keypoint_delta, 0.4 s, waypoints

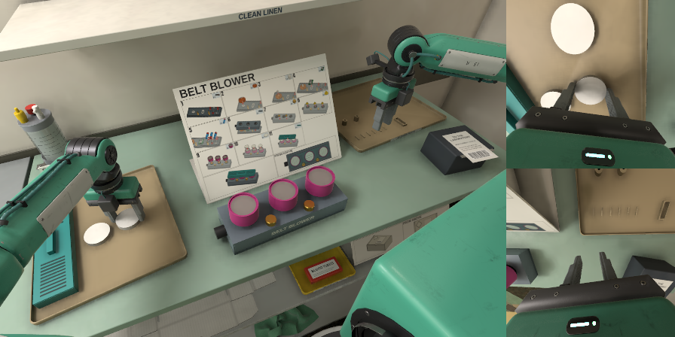R 335 489 662, 0 100 -1, 83 0 56, 34. L -338 589 440, 0 100 1, 100 0 3, 59. Base. Camera 610, -3 70 71, 100 4 0

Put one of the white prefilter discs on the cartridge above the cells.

R500500500500500500500500500 L515470501495500500504500500 B500500500
